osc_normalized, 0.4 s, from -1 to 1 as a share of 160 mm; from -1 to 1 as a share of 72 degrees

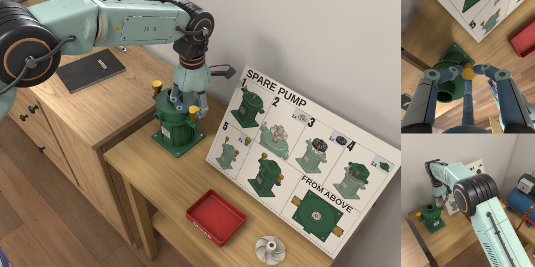R 612 74 956, -1 0 -100, -88 -48 1, 23, tips 0 -19 146, 17 10 146, -17 10 146. Camera 274 -511 1625, 34 56 -75, 84 -54 -2

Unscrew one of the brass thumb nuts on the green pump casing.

[0.002, 0.000, -0.003, 0.003, -0.002, 0.554, 0.88, 0.000, 0.000, 0.000, 0.000, 0.000, 0.000, 0.006, -0.004, -0.003]
